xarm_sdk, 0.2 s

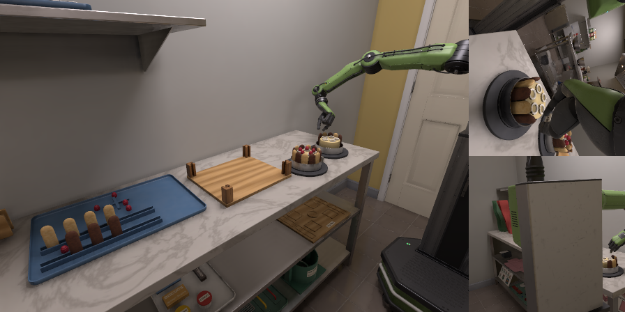R 295 -611 943, 57 3 -82, -6 100 0, 6, tips 15 32 124, 15 62 126, 6 43 74, -10 40 66. Base. Camera 1382 166 1323, -51 -77 -39, -83 56 -3
arm.set_servo_cartesian([294.8, -611.0, 943.0, -179.9, 34.9, -176.7])
arm.set_gripper_position(52)
arm.move_thumb(14.9, 31.7, 124.3)
arm.move_index(15.5, 61.7, 125.7)
arm.move_middle(6.5, 43.4, 74.0)
arm.move_ring(-10.1, 40.0, 65.6)
base.move(0.0, 0.0, 0.0)

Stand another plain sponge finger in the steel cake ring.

arm.set_servo_cartesian([295.6, -610.9, 942.8, -179.8, 34.8, -176.7])
arm.move_thumb(14.9, 31.8, 124.3)
arm.move_index(14.9, 61.2, 125.6)
arm.move_middle(6.4, 43.4, 74.1)
arm.move_ring(-10.1, 40.0, 65.7)
base.move(9.3, 0.0, 0.0)
